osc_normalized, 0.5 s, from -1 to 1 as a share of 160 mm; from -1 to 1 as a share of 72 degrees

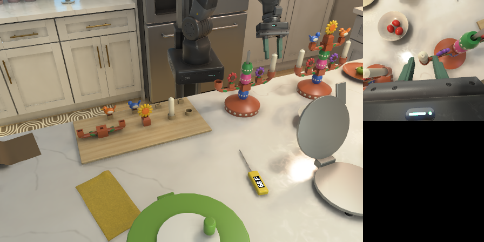R 549 183 1112, 56 -5 -83, -9 -100 0, 38. Base. Camera 1571 -359 1613, -79 15 -59, 18 98 0

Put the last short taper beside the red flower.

[-0.153, -0.258, 0.231, 0.000, 0.000, 0.000, 0.31, 0.000, 0.000, 0.000]
